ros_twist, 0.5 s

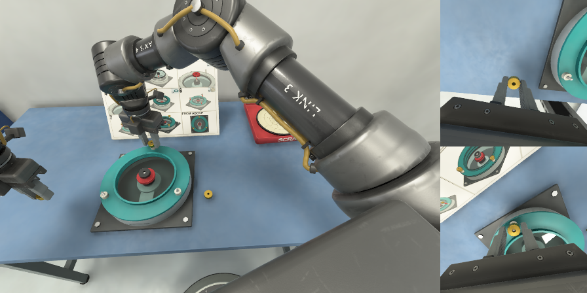R 595 18 82, 0 0 -100, -62 -79 0, 31. L 497 296 104, 0 0 -100, -44 -90 0, 24. Base. Camera 122 -30 527, 62 -26 -74, -39 -92 0

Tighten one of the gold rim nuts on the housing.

right_twist: {linear: {x: 0.001, y: -0.001, z: 0.000}, angular: {x: 0.00, y: 0.00, z: 0.01}}
right_gripper: {position: 0.000}
left_twist: {linear: {x: 0.000, y: 0.000, z: 0.000}, angular: {x: 0.00, y: 0.00, z: 0.00}}
left_gripper: {position: 0.000}
cmd_vel: {linear: {x: 0.000, y: 0.000}, angular: {z: 0.000}}
